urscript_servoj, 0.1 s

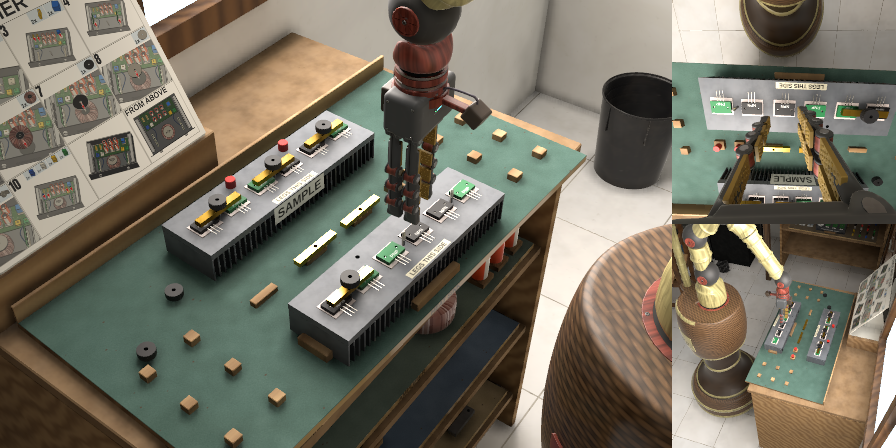R joints 54 -5 40 110 -1 34 -2, 272 -338 130, 0 -1 -100, 78 62 -1, 41. Torso joints 213. Base. Camera 616 502 890, -20 -72 -67, -96 28 -2
servoj([0.9485, -0.0869, 0.7047, 1.9213, -0.0114, 0.5964, -0.0371])
rq_move(176)
set_torso([0.213])
set_base([0.000, 0.000, 0.0000])

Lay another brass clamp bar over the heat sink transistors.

servoj([0.9640, -0.0300, 0.6878, 1.8558, -0.0087, 0.6212, -0.4176])
rq_move(217)
set_base([0.000, 0.000, 0.0001])
